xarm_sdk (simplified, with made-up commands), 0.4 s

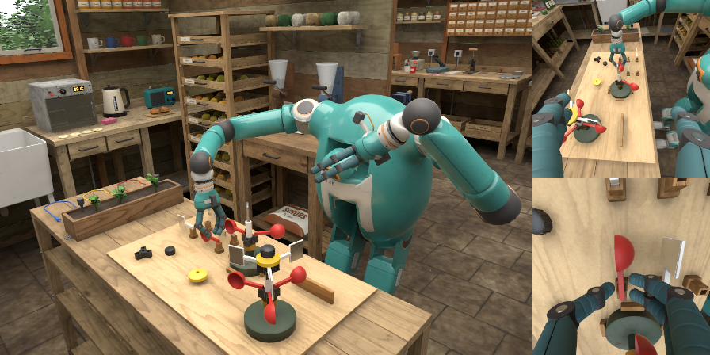R 483 -274 74, 2 15 -99, -100 2 -2, 18, tips 0 -17 145, 12 18 146, -12 18 146. L 428 171 383, 7 -78 -62, -99 0 -11, 126, tips 0 75 145, 12 -74 147, -12 -74 147. Base. Camera 1182 685 715, -66 -66 -36, -70 72 -3
right.set_servo_cartesian([482.6, -274.0, 74.0, -178.9, 8.8, -90.8])
right.set_gripper_position(120)
right.move_thumb(0.0, -17.2, 144.6)
right.move_index(11.5, 17.8, 146.0)
right.move_middle(-11.5, 17.7, 146.1)
left.set_servo_cartesian([428.1, 170.6, 383.5, -170.2, -50.7, -97.5])
left.set_gripper_position(850)
left.move_thumb(0.0, 75.1, 145.4)
left.move_index(11.5, -74.1, 146.5)
left.move_middle(-11.5, -74.1, 146.5)
base.move(0.0, 0.0, 0.0)

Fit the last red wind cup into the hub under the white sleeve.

right.set_servo_cartesian([480.9, -272.3, 60.0, -178.9, 8.8, -90.8])
right.set_gripper_position(133)
right.move_thumb(0.0, -19.2, 145.6)
right.move_index(11.5, 17.8, 147.0)
right.move_middle(-11.5, 17.7, 147.1)
left.set_servo_cartesian([428.1, 170.3, 383.9, -169.9, -50.7, -97.7])
base.move(0.2, 0.0, 0.0)
